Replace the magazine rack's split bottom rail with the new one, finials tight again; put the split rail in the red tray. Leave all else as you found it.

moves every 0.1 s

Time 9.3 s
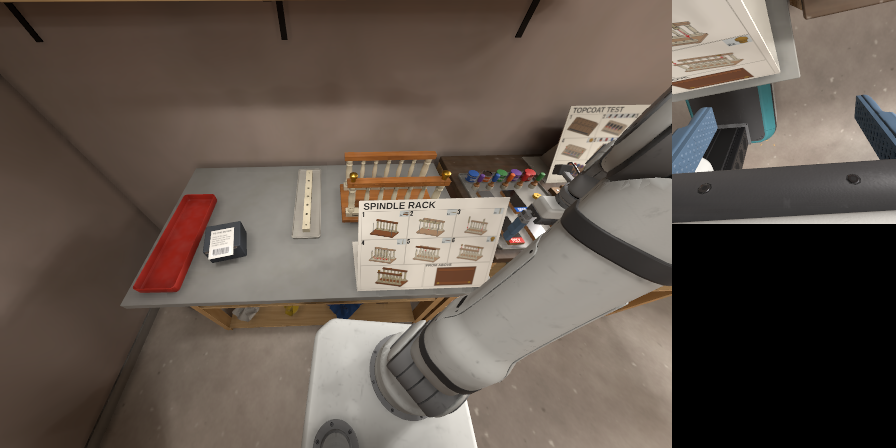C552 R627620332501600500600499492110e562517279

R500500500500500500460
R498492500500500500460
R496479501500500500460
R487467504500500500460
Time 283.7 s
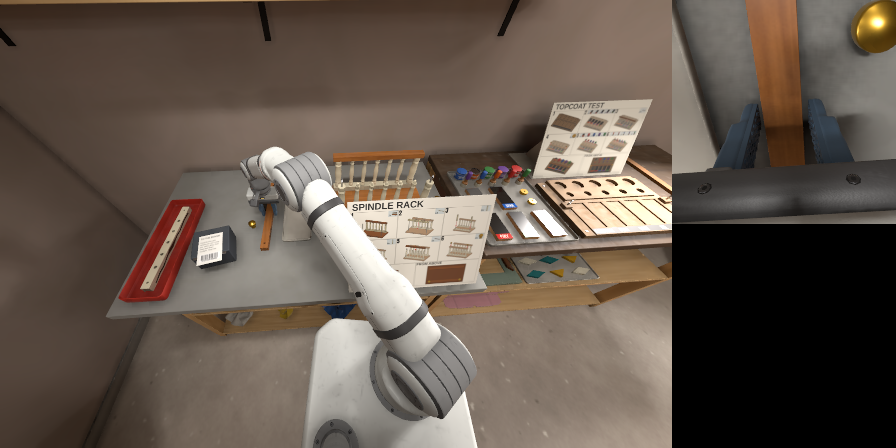C552 R433676401500600501400500494033e484575335

R500500500500500500467
hold
hold
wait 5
R500486500
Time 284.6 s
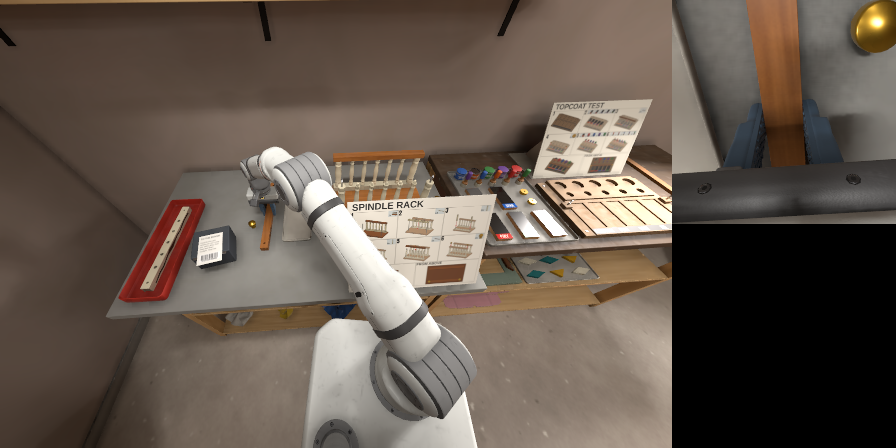C552 R433676401500600501400500494028e484575335

R501470500
R503454499
R508446499
R516443500500503500500
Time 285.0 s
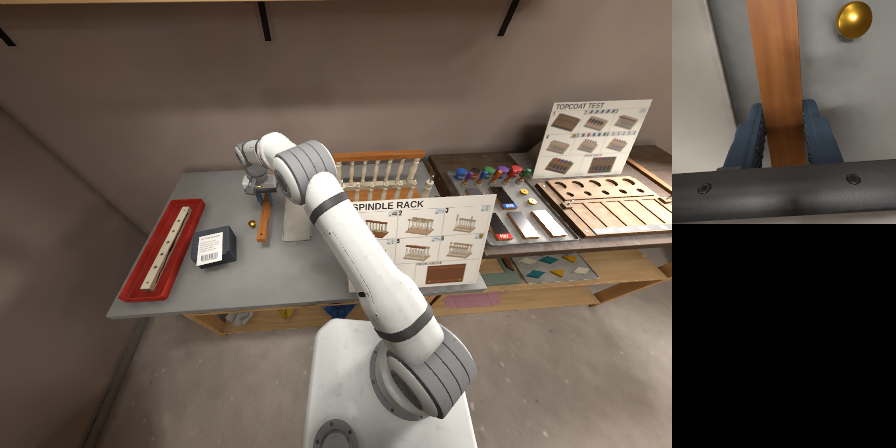C552 R434658401499600501400499494028e487566331

R524444499500507500500
R531448499500513500500
R537453499499519499500
R543459499499523499500
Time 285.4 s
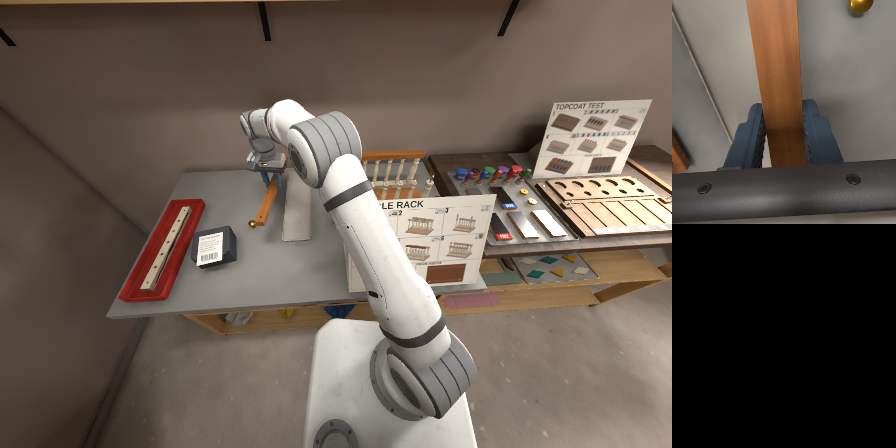C552 R447636401500600501401499513028e497550326

R547463499500524500500
R550466499500525500500
R552469500500525499500
R554474500500524499500
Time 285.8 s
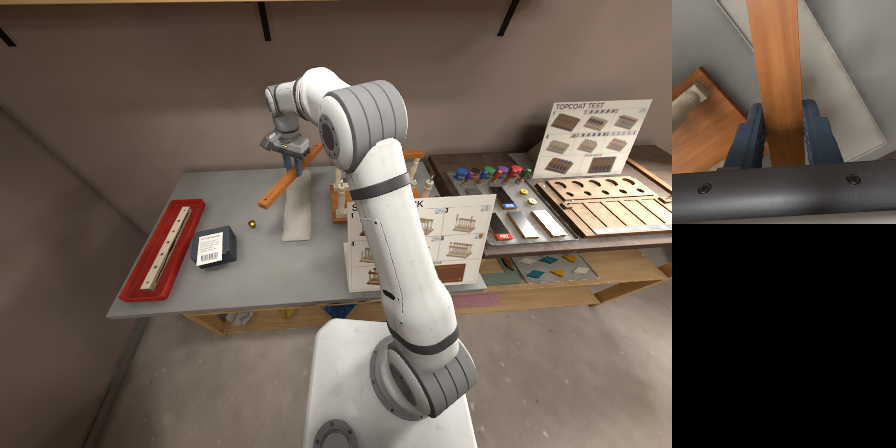C552 R469621401500600501413499549028e510538320

R555477500500524500500
R557480499500524500500
R557483499499524500500
R558486499499524499500
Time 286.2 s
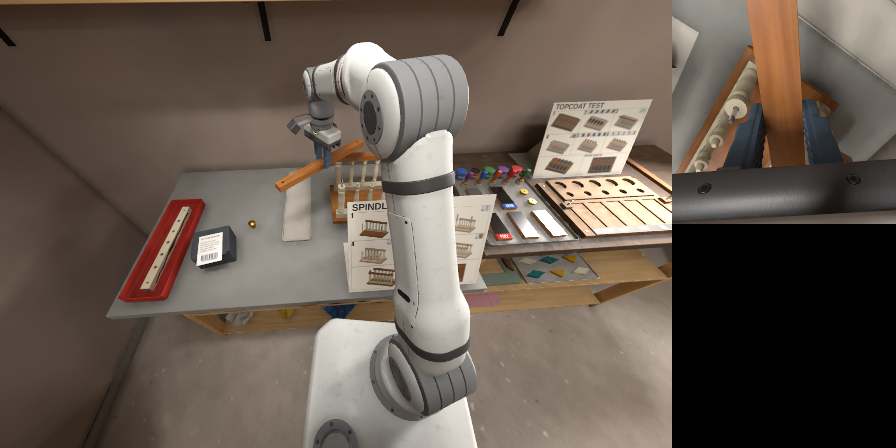C552 R494612401499600501436499577028e523530314

R559488499500525499500
R559492498500525499500
R559496497500524500500
R560501496500523500500
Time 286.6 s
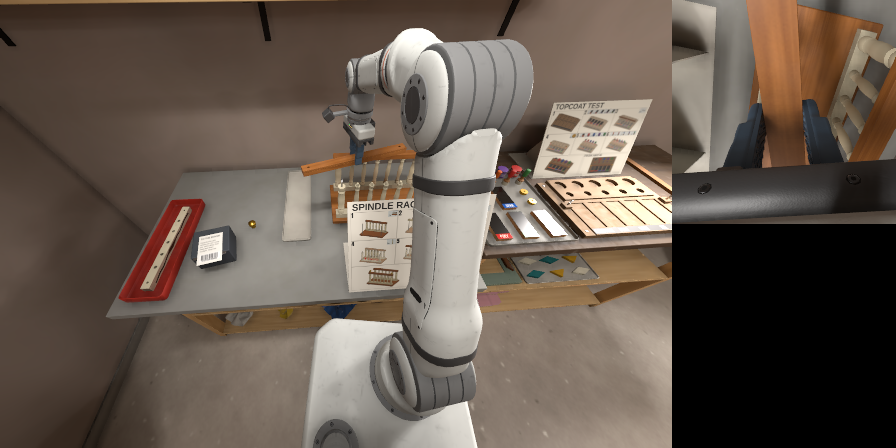C552 R520609400500600501469499595028e533526310

R558505495500521499500
R551510495500515499500
R540516495500509499500
R524521497
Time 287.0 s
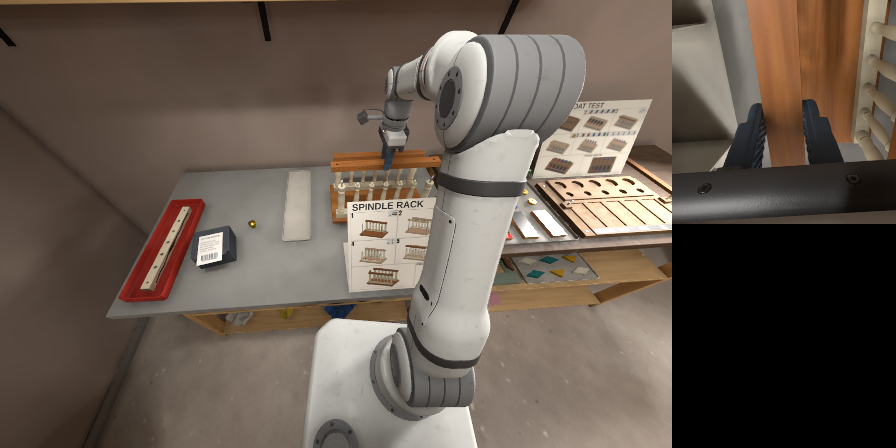C552 R542613398500600501493499600028e541525309

R509520499500501500500
R501512500
hold
R500499499
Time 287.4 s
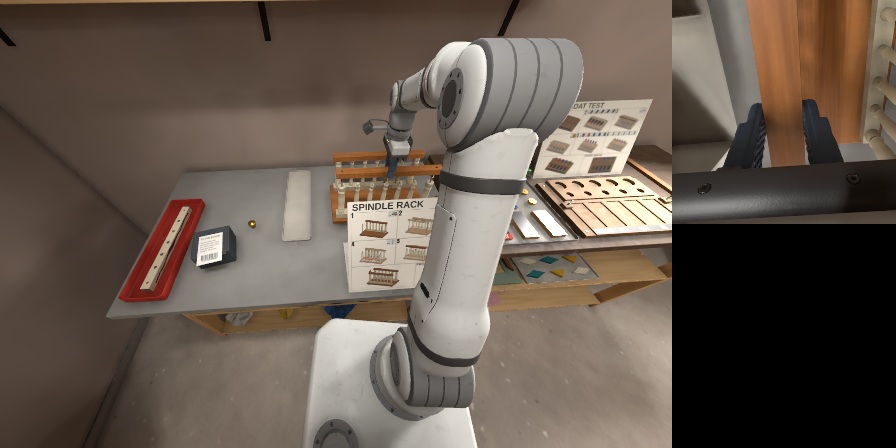C552 R545619397500600500494500600028e542526310

hold
R500500500
R500502500
R500505500
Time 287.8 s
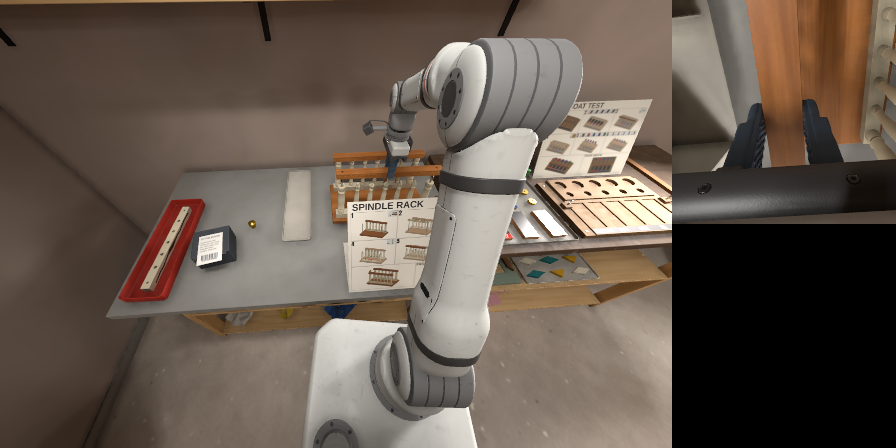C552 R545620397500600501493499600028e542526310

R500507500
R500508500
R500506500
R500505500
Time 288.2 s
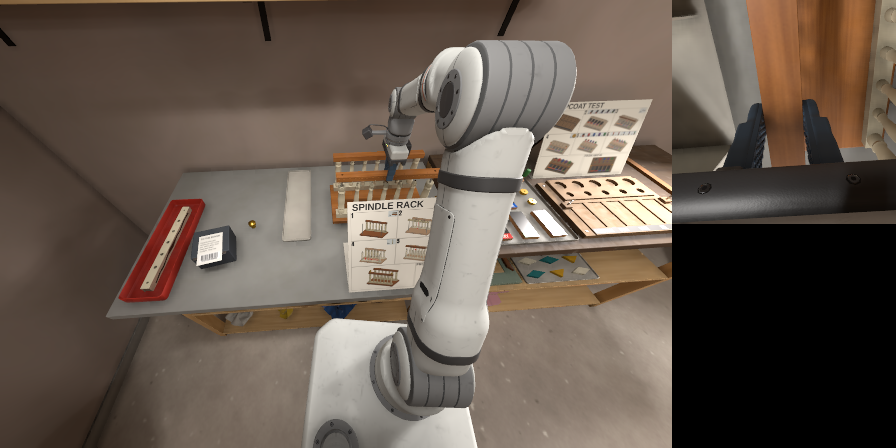C552 R545623397500600501493499600028e542527311

hold
hold
hold
R500502499
R500505499
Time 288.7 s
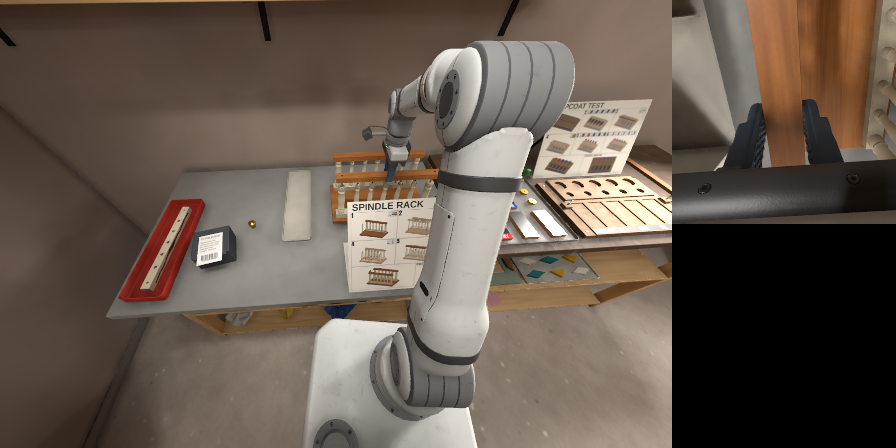C552 R545624397500600501493499600028e542527312

R500506499
R500504500
R500502500
hold
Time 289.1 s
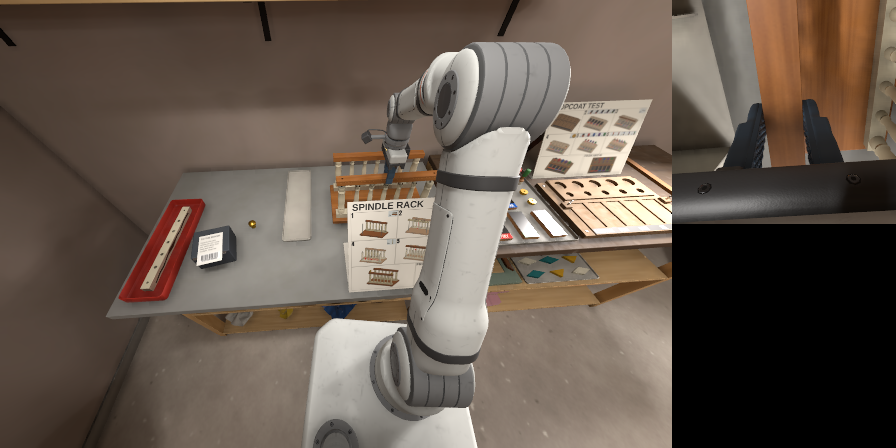C552 R545626397501600501493499600028e542527313

hold
R500500500500499501500
R500499501
hold
R499498500500501500500
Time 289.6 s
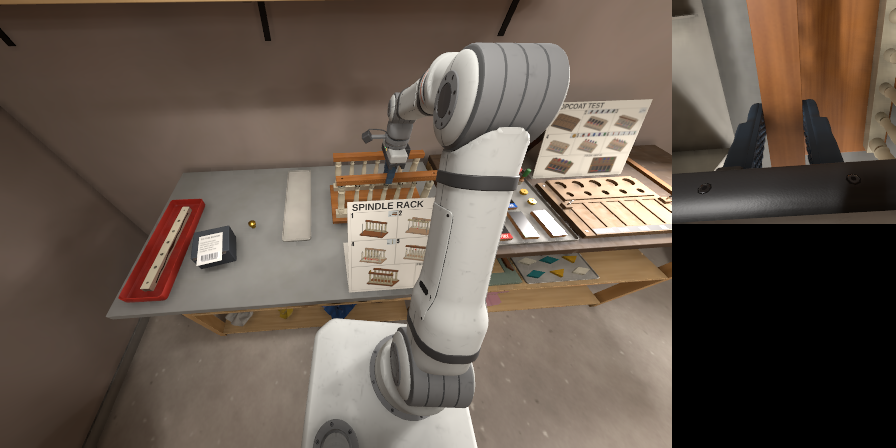C552 R545626398500600500493500600028e542527313

R499499499500500500500
R499499498
R501499498
hold
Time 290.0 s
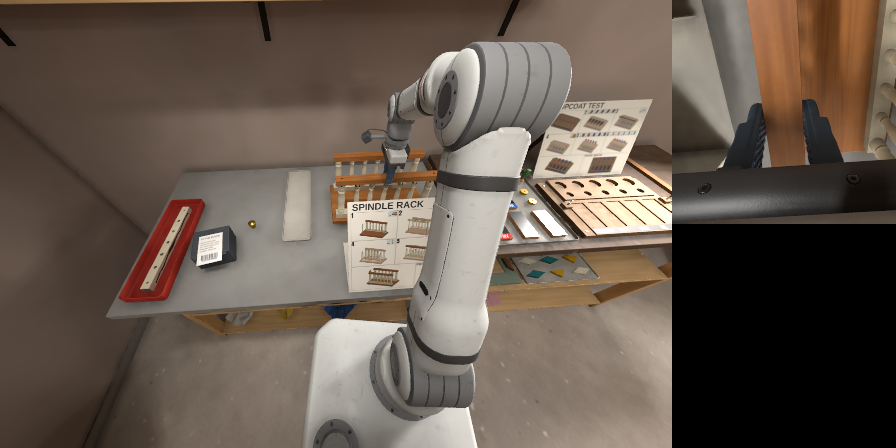C552 R544626397500600501493499600028e542527312

hold
R501499499
R502499500
R501500500
hold
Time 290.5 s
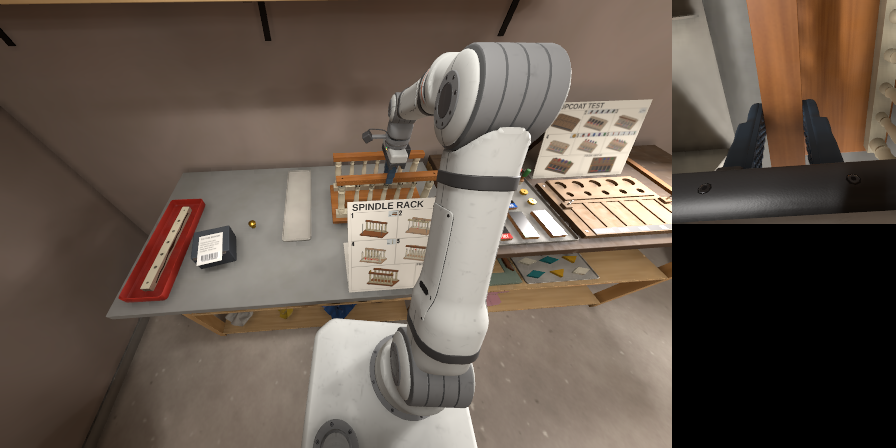C552 R545626397500600500493500600028e542527313

R500501500
hold
hold
R500499499
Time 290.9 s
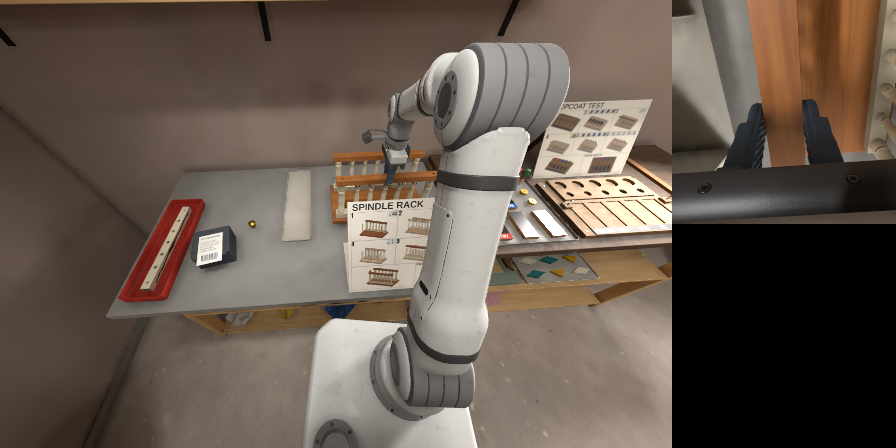C552 R545626397500600500493500600028e542527313

hold
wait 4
R500498499
hold
hold
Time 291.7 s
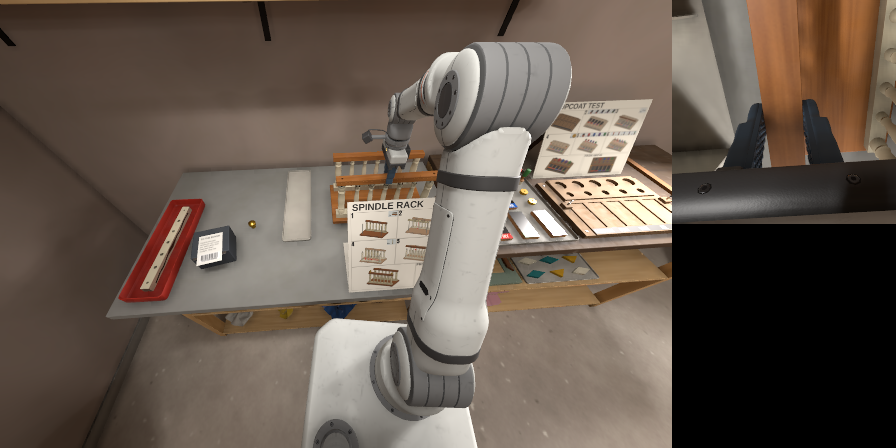C552 R545626397500600501493499600028e542527312

hold
R500501499
R500503499
R500505499
R500505500
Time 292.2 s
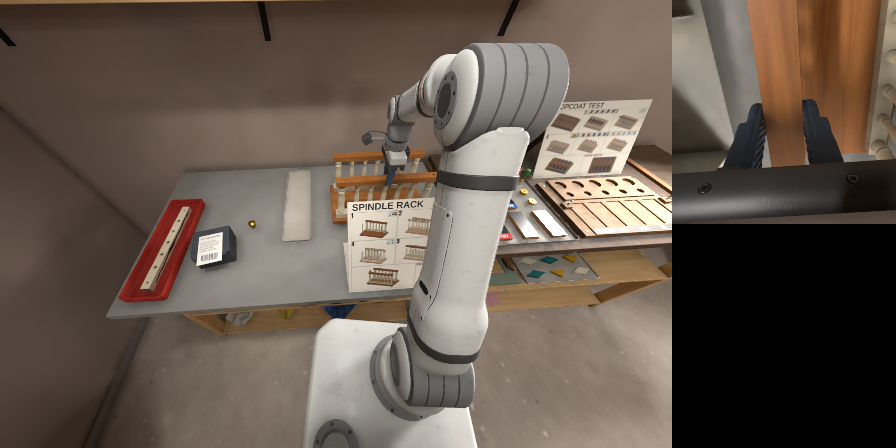C552 R545628397500600501493499600028e542528313

R500505500
R500505500
R500505500
R500504500500501500500
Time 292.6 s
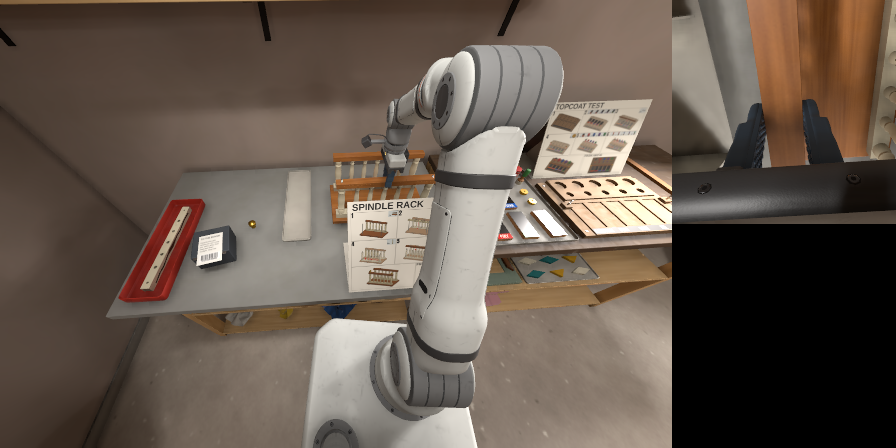C552 R545630397500600500493500600028e542528314

hold
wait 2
R500501499500500499516
hold
R500501500
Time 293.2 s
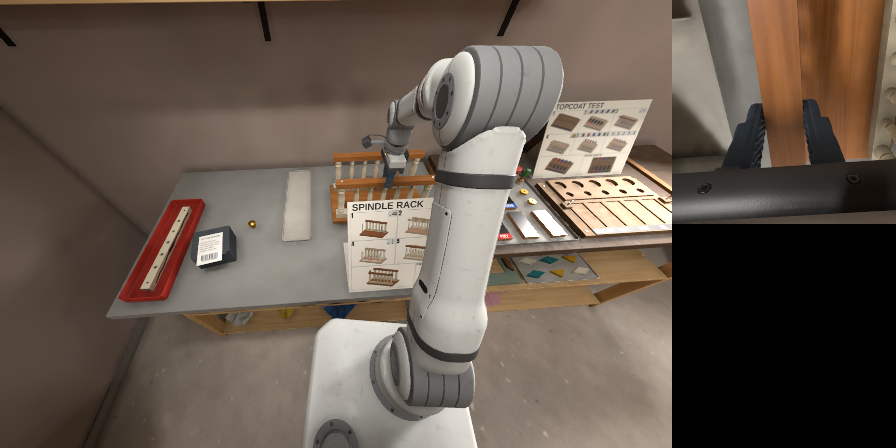C552 R544630397499600500493499600029e542528314

hold
hold
hold
R500491500
